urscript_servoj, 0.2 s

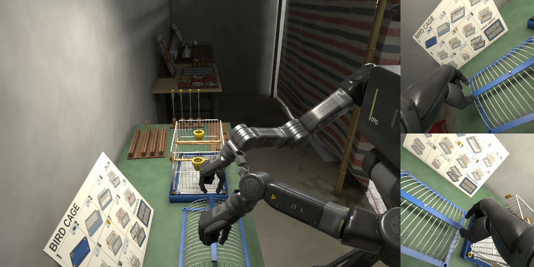R joints 49 -2 -39 70 6 -80 38, 603 -8 124, 0 0 -100, 100 -1 0, 16, tips 15 25 124, 15 68 125, 6 44 74, -10 40 66, -22 40 59. L joints 61 38 -65 81 42 -64 43, 607 223 126, 0 0 -100, -100 1 0, 16, tips 15 -25 124, 15 -69 126, 6 -43 74, -10 -40 66, -22 -39 59. Torso joints 380. Base. Camera 635 817 752, 0 -90 -44, -100 1 -2
servoj([0.8493, -0.0291, -0.6814, 1.2215, 0.1004, -1.4015, 0.6698]) # right
rq_move(214) # right
set_thumb([0.015, 0.025, 0.124]) # right
set_index([0.015, 0.068, 0.125]) # right
set_middle([0.006, 0.044, 0.074]) # right
set_ring([-0.010, 0.040, 0.066]) # right
set_little([-0.022, 0.040, 0.059]) # right
servoj([1.0627, 0.6581, -1.1280, 1.4190, 0.7396, -1.1107, 0.7424]) # left
rq_move(213) # left
set_thumb([0.015, -0.025, 0.124]) # left
set_index([0.015, -0.069, 0.126]) # left
set_middle([0.006, -0.043, 0.074]) # left
set_ring([-0.010, -0.040, 0.066]) # left
set_little([-0.022, -0.039, 0.059]) # left
set_torso([0.380])
set_base([0.000, 0.000, 0.0000])

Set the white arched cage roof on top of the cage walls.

servoj([0.8178, -0.0281, -0.6904, 1.1883, 0.0841, -1.3427, 0.6786]) # right
set_index([0.015, 0.069, 0.125]) # right
set_middle([0.006, 0.044, 0.075]) # right
set_ring([-0.011, 0.040, 0.066]) # right
set_little([-0.021, 0.039, 0.059]) # right
servoj([1.0240, 0.6426, -1.1356, 1.3850, 0.7084, -1.0620, 0.7483]) # left
rq_move(214) # left
set_thumb([0.015, -0.026, 0.125]) # left
set_index([0.015, -0.068, 0.126]) # left
set_ring([-0.010, -0.040, 0.065]) # left
set_little([-0.021, -0.039, 0.059]) # left
set_base([0.000, 0.000, -0.0001])
